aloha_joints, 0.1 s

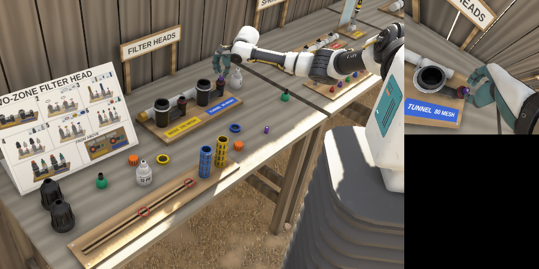R joints 16 48 60 24 -53 36, 428 -691 125, 0 -1 -100, 64 -77 1, 26, tips 15 26 124, 24 67 125, 6 67 125, -10 40 61, -22 40 55. Torso joints 460. Base. Camera 416 720 987, 4 -76 -65, -99 -10 6
[0.276, 0.836, 1.042, 0.415, -0.922, 0.636, 0.27, 0.015, 0.026, 0.124, 0.024, 0.067, 0.125, 0.006, 0.067, 0.125, -0.010, 0.040, 0.061, -0.022, 0.040, 0.055, 0.460, 0.000, 0.000, 0.000]

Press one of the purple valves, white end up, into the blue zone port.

[0.395, 0.814, 0.901, 0.402, -0.880, 0.540, 0.26, 0.015, 0.027, 0.124, 0.024, 0.067, 0.126, 0.007, 0.067, 0.125, -0.010, 0.040, 0.063, -0.021, 0.039, 0.059, 0.460, 0.000, 0.000, 0.000]
